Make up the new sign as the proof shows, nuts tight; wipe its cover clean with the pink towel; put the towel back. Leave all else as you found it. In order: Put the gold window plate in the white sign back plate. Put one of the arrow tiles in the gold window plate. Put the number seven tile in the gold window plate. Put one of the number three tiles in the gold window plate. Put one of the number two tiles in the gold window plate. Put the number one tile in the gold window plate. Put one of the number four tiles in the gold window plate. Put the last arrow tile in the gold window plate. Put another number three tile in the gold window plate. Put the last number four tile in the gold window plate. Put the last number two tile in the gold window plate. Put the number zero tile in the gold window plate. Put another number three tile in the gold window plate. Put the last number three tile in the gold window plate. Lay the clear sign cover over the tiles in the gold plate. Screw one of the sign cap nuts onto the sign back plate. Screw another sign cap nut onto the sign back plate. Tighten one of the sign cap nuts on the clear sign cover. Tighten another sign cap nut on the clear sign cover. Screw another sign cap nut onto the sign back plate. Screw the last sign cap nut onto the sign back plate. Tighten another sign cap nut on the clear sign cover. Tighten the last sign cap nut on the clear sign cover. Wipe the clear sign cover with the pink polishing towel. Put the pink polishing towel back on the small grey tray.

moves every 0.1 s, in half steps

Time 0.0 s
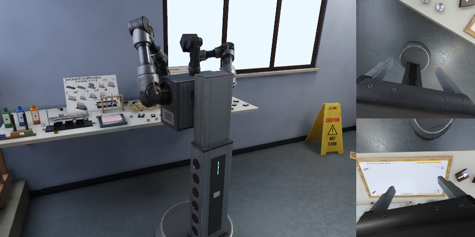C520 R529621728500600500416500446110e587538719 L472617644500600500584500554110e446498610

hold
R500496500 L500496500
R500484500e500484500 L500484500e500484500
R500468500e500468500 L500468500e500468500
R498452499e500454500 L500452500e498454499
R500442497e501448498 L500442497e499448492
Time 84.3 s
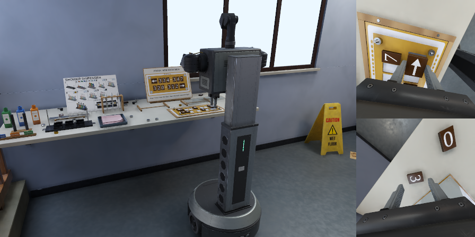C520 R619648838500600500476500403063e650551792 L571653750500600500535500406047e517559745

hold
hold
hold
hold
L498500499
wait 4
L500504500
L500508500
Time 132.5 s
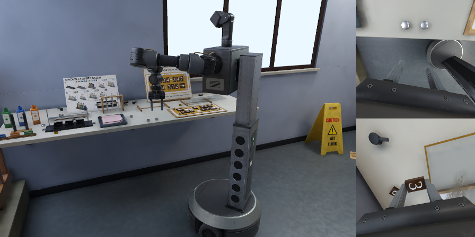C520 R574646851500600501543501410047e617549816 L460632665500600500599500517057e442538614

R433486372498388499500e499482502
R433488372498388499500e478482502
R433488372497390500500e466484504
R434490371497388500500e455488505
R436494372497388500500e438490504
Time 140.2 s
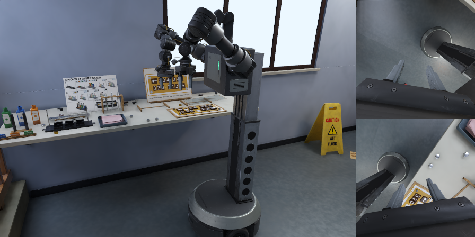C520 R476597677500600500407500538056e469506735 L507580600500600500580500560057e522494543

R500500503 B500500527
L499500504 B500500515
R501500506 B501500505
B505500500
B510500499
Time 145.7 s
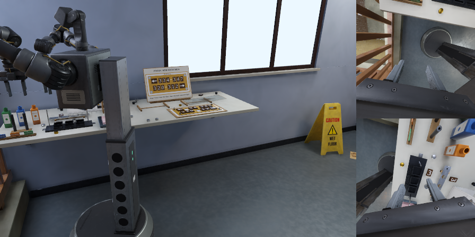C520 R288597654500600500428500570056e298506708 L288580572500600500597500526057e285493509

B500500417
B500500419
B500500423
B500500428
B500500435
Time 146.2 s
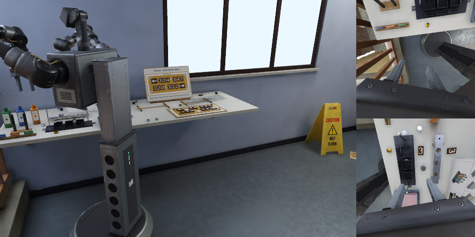C520 R307597678500600500450500587056e333506727 L286580599500600500600500499057e264494540

B500500443
B500500453
B500500463
L500498497 B500500475
R497500498 L499500494 B500500486
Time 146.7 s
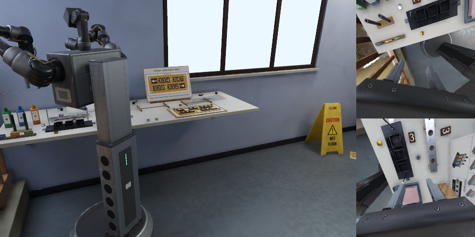C520 R320597688500600500463500593056e354506733 L287580612500600500599500485057e257493559

R495500496500498500500
hold
hold
hold
hold
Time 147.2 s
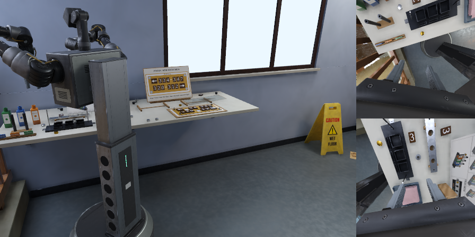C520 R319597687500600500462500593056e355506733 L287580612500600500599500484057e257494560

R506500512500508500500 L495506509500498500506
R509500527500516500500 L488516518500496500500
R518500558500532500500 L477534538500490500500
R527504585500548500500 L469550557500486500500
R535510613500564500500e592516548 L465568579500482500500
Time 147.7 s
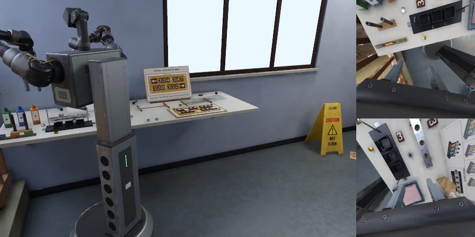C520 R323598699500600499485500599056e363508738 L282587620501600500600499491063e255498566

R540516627500572500500e600508542 L463578594500480500500
R539518621500570500500e592512535 L467586599502478501500
R536518603501560498500 L474592600502476501500
R525516574501544498500 L482596599502476501500
R515512548501528498500 L491598598502478501500
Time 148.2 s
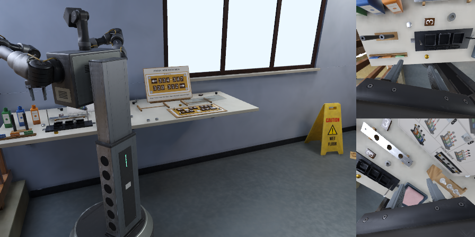C520 R331602723500600499533501594056e383513747 L276608643501600499600499510063e254514588

R507506523502514501500 L499598597502478501500e529574595
L509600597502478501500
L518598596503478502500
L525598594503478502500
L528596587502480501500
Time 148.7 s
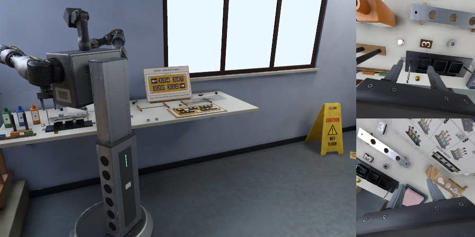C520 R332602725500600500537500593056e385514748 L279631665500600499596500527063e262534610

L530592575502484501500
L526580557502488501500
L517562539502492501500
L509540520502494501500
L504526508e512516510
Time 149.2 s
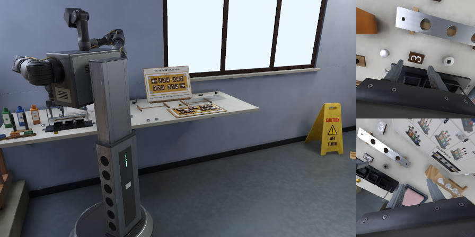C520 R332602725500600500537500593056e385514748 L283646675500600499594500534063e273549622

Le503504502
hold
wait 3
L500500500
hold
L500506500500502500500
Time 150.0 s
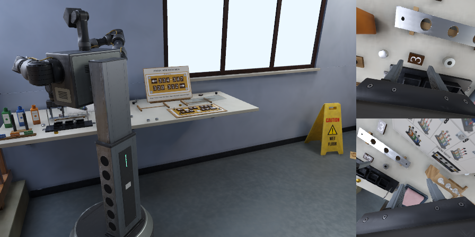C520 R331602725500600500537500593056e385514748 L283648676500600500594500535063e273549622

L500514500
L500526503500504500500
L500534503501504498500
L500540503501504498500
L499538502
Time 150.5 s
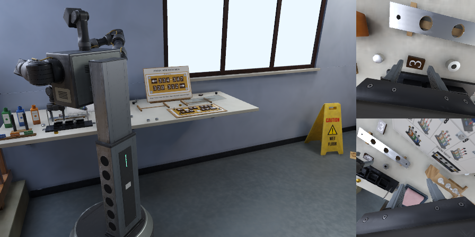C520 R331602725500600500537500593056e385514748 L283655676500600500595500532063e275554623

L500530500
L500520500e503526502
Le500518500
hold
L498500499
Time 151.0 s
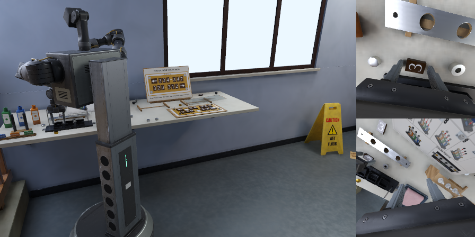C520 R331602725500600500537500593056e385514748 L283658676500600500595500532063e276559623

L500500500500500500474
hold
hold
hold
hold
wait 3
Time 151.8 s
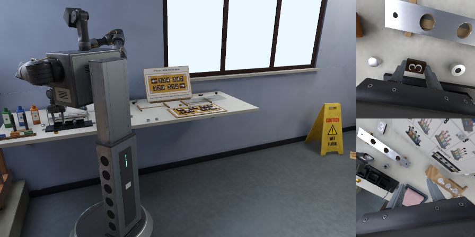C520 R331602725500600500537500593056e385514748 L283658676500600500595500532047e276559623

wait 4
R487506497500496500507 L500494500
R470514496500490500500 L500484500
R441530494500478500500 L500466500
R416544489500468500500 L498448499
R390558487500460500500e386522470 L498424499
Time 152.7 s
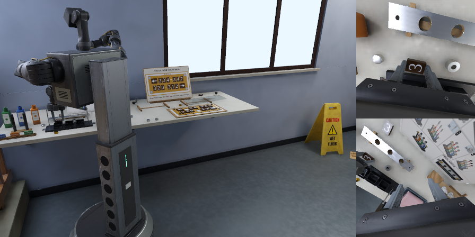C520 R322607724500600500525500597063e375516746 L283653677500600500595500532047e274555623

R376568485500456500500 L500402500500498500500
R372576484500452500500 L500382500500494500500
R373580483502452501500 L500372500500492500500e493412489
R374584484502452501500 L501366498498492499500e500398487
R378586487500454503500 L501364498498494499500e510388488
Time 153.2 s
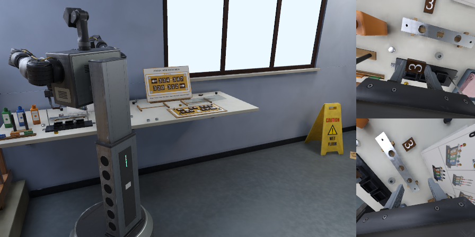C520 R296623721501600500492500600063e345526734 L283629677500600501594500535047e271536620

R385588487500456503500e400584430 L500374497498494499500e514398486
R395588487500460503500e409588428 L500392500500494500500e517416488
R416582489502468501500e428584433 L501424498e516438493
R441568494502478501500e450572447 L500452500e515456497
R467546497e475554470 L500478500498498499500e510476498
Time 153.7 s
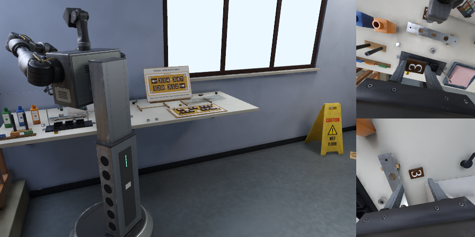C520 R271644718501600500460501591063e325545718 L283604676500600501592500539047e275517617

R487528500500496503500e493530489 L502490501
R496514502
hold
hold
hold
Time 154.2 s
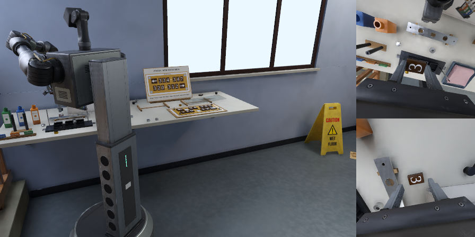C520 R269648718500600500458500591063e324549716 L283602677500600500592500540047e275516617

R500500500
R502504501
R502512501
R502518501500502500500
R503524500
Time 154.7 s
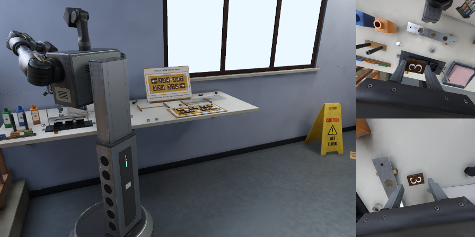C520 R269650718500600500458500591063e324551716 L283602676500600500592500540047e275516617

R503526500502502501500
R503526500
R500524500
R499522502
R500520500
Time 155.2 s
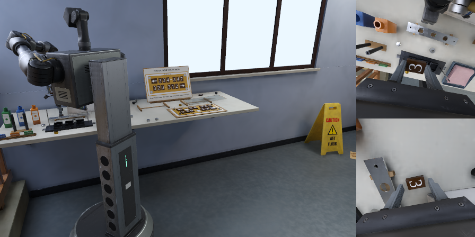C520 R269656718500600500459500591063e323555715 L283602676501600500592500540047e275516617

R500514500
R500508500
hold
hold
R500500500500500500474
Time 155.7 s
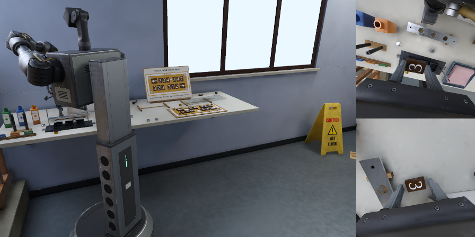C520 R269658718500600500459500591063e323557715 L283602676501600500592500540047e275516617

hold
hold
hold
hold
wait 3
R501492498
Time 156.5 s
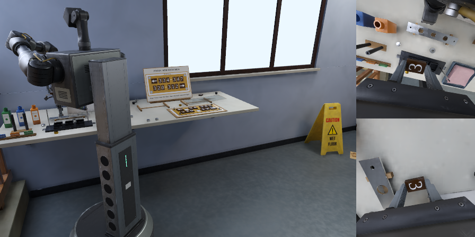C520 R269658718500600500459500591047e323557715 L283602676501600500592500540047e275516617

R501484498
R503466500
R510450503500502500500
R527434508500504500500
R546424516498506499500
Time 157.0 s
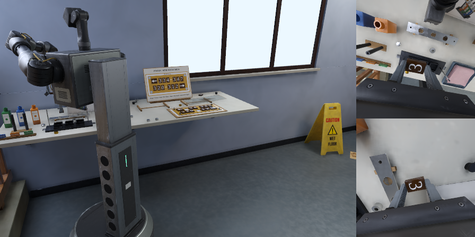C520 R271650719499600501460499592047e326550719 L283602676501600500592499540047e275516617

R571418523498506499500
R590418531498508499500
R605416535500510500500
R608418538498512499500
R611420538498512499500
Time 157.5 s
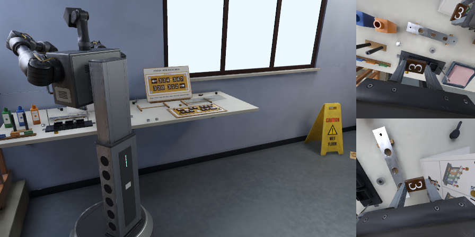C520 R294629727499600500468499595047e346534737 L283602677501600500592499540047e275516617

R614424537500512497500
R615426538500512497500
R615428538500512497500e618454538
R617432540498512499500e626458532
R620434539498512499500
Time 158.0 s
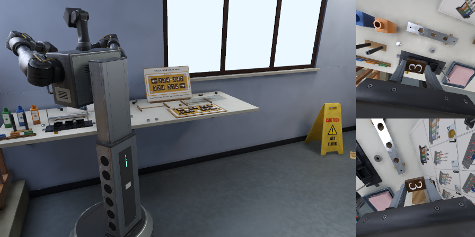C520 R321612736499600500477499597047e374523748 L283602676501600500592499540047e275516617

R621436541500512497500e630470517
R618440541500512497500e623470506
R609446536500510497500e617478501
R594454529500510497500e601492499
R569468522e571498498
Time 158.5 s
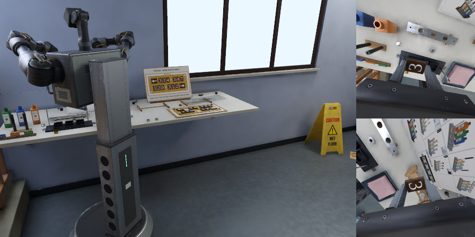C520 R346599745499600500485500599047e403518751 L283602676501600500592500540047e275516617

R544480515500504497500e544496497
R519492508e520494498
R506498502500502500500 L498502499
hold
hold
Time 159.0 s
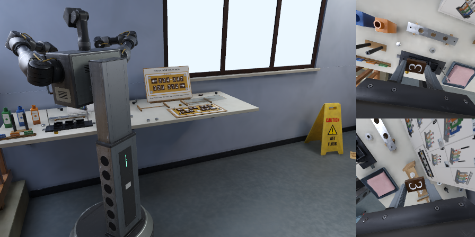C520 R350597746500600500487500599047e409517750 L283603676501600500592500540047e275516617

hold
hold
hold
B500500505
B500500515
B500500528
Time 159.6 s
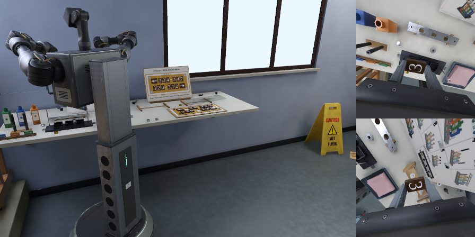C520 R348597746500600500485500599047e407518751 L282602675500600500591500542047e275516615

R497498498 L497500498 B500500539
R495498496 L495500496 B500500550
R495498496 L497500495 B500500559
R497498498 B500500567
B500500573
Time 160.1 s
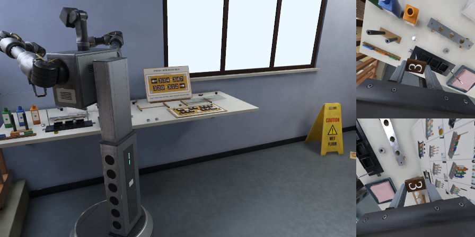C520 R324597738500600500470500595047e378517752 L270603658500600500583500555047e273516595

L500498497 B500500579
B500500581
R500500497 B500500584
B500500584
L501500498 B500500582
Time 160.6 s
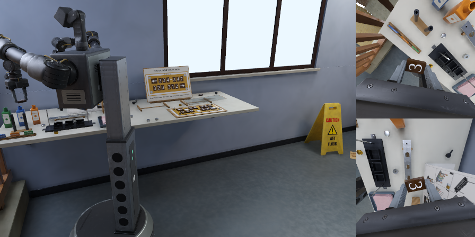C520 R282597713500600500442500581047e333517744 L257602620501600500562499579047e278516564

B500500578
B500500573
B500500565
B500500558
L500498503 B500500548
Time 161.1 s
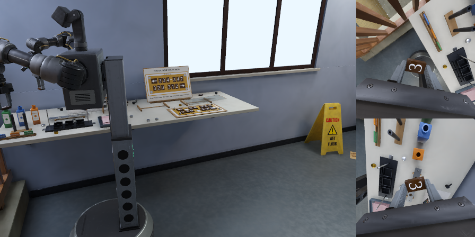C520 R256597684500600500423500564047e297517727 L255603588500600501540499591047e289516538

B500500538
R502498504 L500500503499500502500 B500500528
B500500516
R503500505 L502500504 B499500505
B496500500
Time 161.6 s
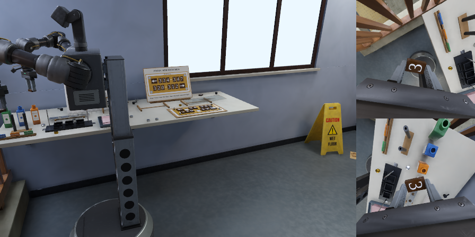C520 R249597673500600500418500557047e286517720 L256603577500600500532500595047e295516531

B490500499
B484500499
B478500499
B473500500
B467500500
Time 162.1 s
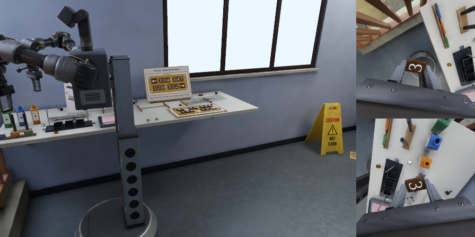C520 R258597676500600500418500557047e295518723 L264603580500600500532500595047e303516534

B461500500
B456500500
B452500501
B448500501
B443500500
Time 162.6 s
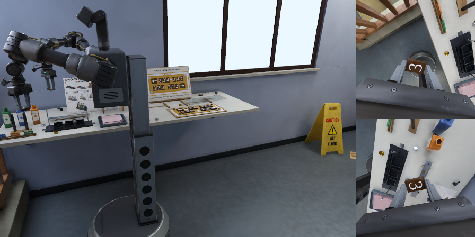C520 R280597683500600500418500557047e317517729 L286603586500600500532500595047e325516540

B439500500
B435500500
B433500500
B430500500
B427500500
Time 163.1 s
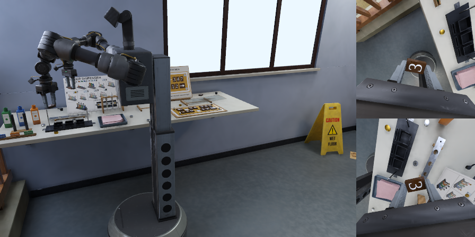C520 R312597692500600500418500557047e349518739 L318602596500600500532500595047e357516550

B425500501
B425500501
B422500500
B421500500
B422500500
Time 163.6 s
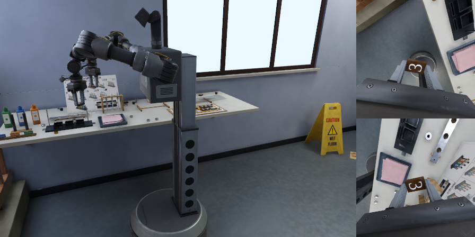C520 R350597703500600500418500557047e387518750 L356602607500600500532500595047e395516561

B421500501
B423500500
B423500500
B425500500
B427500501
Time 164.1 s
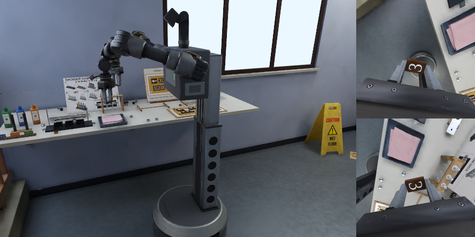C520 R384597714500600500418500557047e425518761 L391602617500600500532500595047e433516573

B429500501
B432500500
B435500500
B439500500
R498500499 B443500500
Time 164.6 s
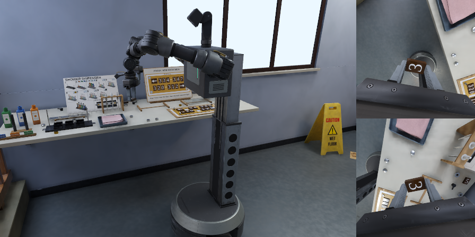C520 R421597725500600500418500557047e458518771 L428602628500600500532500595047e466516582

B447500500
B451500500
B456500500
B461500500
B467500500
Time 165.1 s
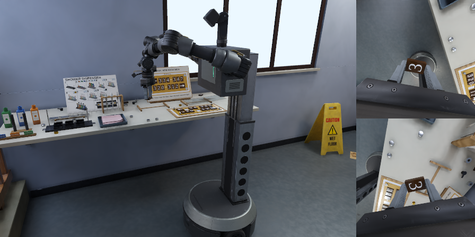C520 R445597732500600500418500557047e481517778 L451602635500600500532500595047e490516589

B472500500
B478500500
B483500501
B489500500
hold
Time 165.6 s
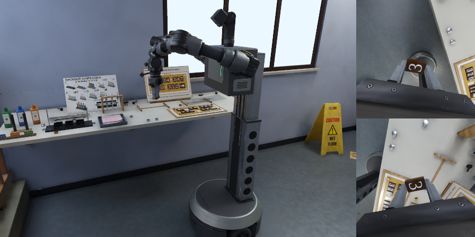C520 R455597735500600500418500557047e491517781 L462602638500600500532500595047e500516593

B499500497
B500500492
B500500484
B500500476
R505498504 B500500468
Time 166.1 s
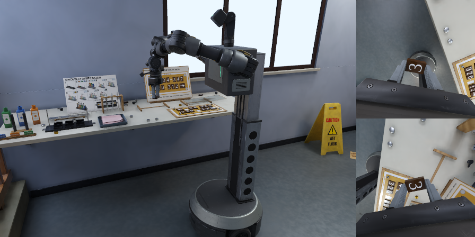C520 R458597740500600500420500560047e497517785 L461603643500600500535500593047e498516596

L502498504 B500500461
B500500455
B500500448
R502500501 B500500442
L502498501500502500500 B500500437
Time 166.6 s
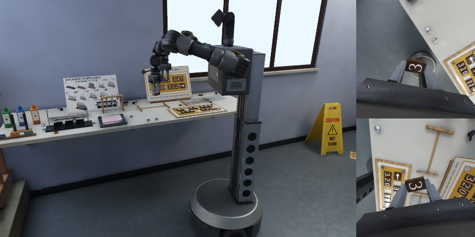C520 R474597761500600500431500573047e520518799 L460603665500600500551500586047e489516612

B500500432
B500500427
L502500501 B500500423
R502498501 B500500420
B500500416
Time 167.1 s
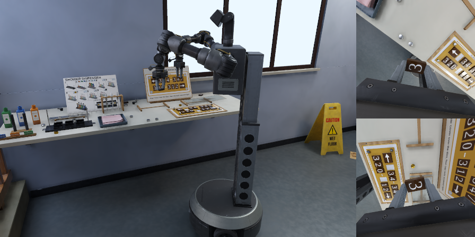C520 R505597787500600500453500588047e560518812 L467602699500600500572500569047e481516640

B500500414
B500500412
B500500412
B500500411
B500500411
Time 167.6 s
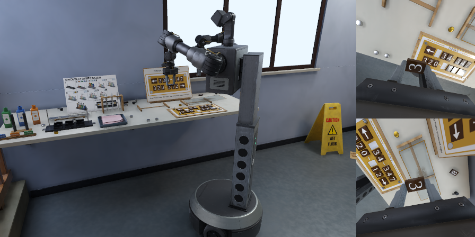C520 R550597807500600500482500598047e609518813 L486603734500600500590500543047e481516674

B500500412
B500500414
B500500416
B500500419
B500500424
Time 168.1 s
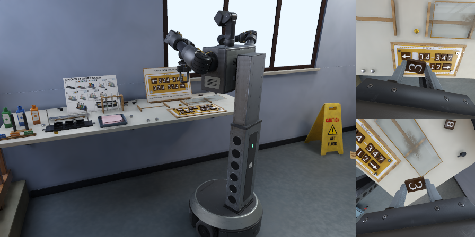C520 R592597811500600500510500599047e655518799 L511602759500600500599500517047e491516706

B500500428
B500500431
B500500436
R498500499 L498500499 B500500442
B500500449
